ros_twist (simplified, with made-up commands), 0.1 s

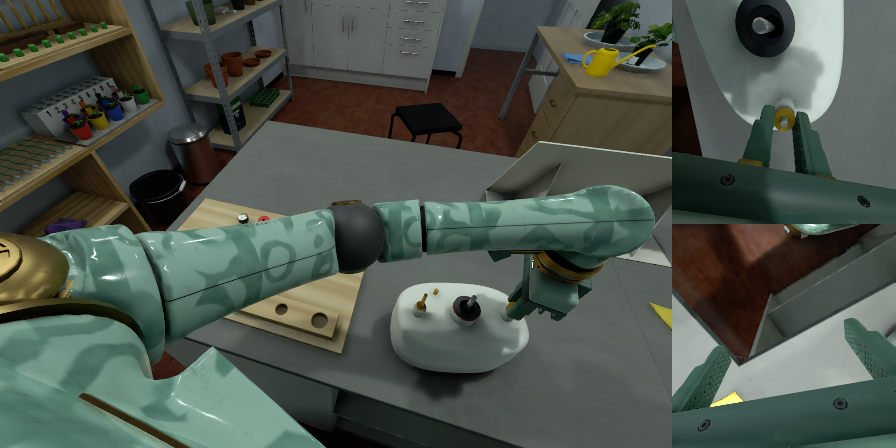R 305 -290 189, 0 0 -100, 0 100 0, 110. L 498 -74 152, 0 0 -100, 99 16 1, 19. Base. Head 35 47. Camera 141 45 598, 56 39 -74, 57 -82 0

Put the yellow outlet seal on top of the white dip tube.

right_twist: {linear: {x: 0.000, y: 0.000, z: 0.000}, angular: {x: 0.00, y: 0.00, z: 0.00}}
right_gripper: {position: 0.110}
left_twist: {linear: {x: 0.000, y: 0.003, z: -0.013}, angular: {x: 0.00, y: 0.00, z: 0.00}}
left_gripper: {position: 0.018}
cmd_vel: {linear: {x: 0.000, y: 0.000}, angular: {z: 0.00}}
head: {pan: 0.00, tilt: 0.00}
